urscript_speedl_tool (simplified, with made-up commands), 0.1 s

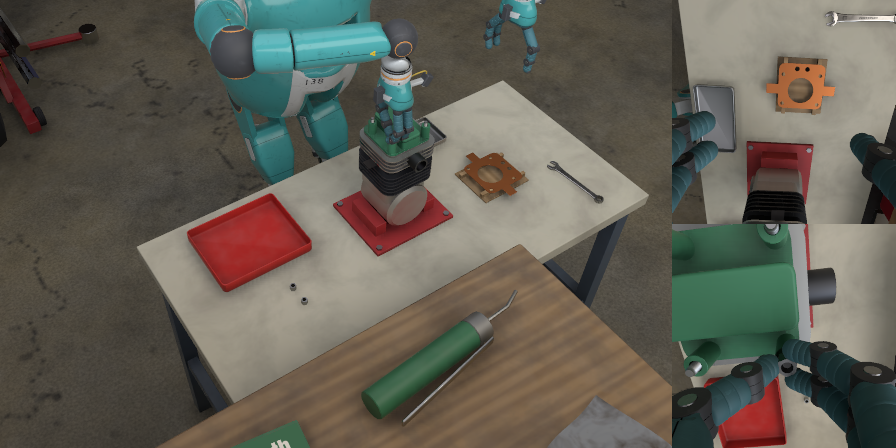R 110 1075 1199, 0 100 0, 50 1 -87, 1, tips 0 -11 145, 12 7 146, -12 8 146. L 381 1036 1418, 0 100 -1, 55 0 -83, 95, tips 0 56 145, 12 -56 147, -12 -56 147. Base. Camera 1374, 0 75 66, 100 1 0

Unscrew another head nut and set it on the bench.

right: speedl(in_tool([-0.004, -0.002, 0.000, 0.00, -0.01, -2.13]), a=5)
right: rq_move(255)
right: set_thumb([0.000, 0.000, 0.000])
right: set_index([0.000, 0.000, 0.000])
right: set_middle([0.000, 0.000, 0.000])
left: speedl(in_tool([0.000, 0.000, 0.000, 0.00, 0.00, 0.00]), a=5)
left: rq_move(64)
left: set_thumb([0.000, 0.000, 0.000])
left: set_index([0.000, 0.000, 0.000])
left: set_middle([0.000, 0.000, 0.000])
set_base([0.000, 0.000, 0.00])
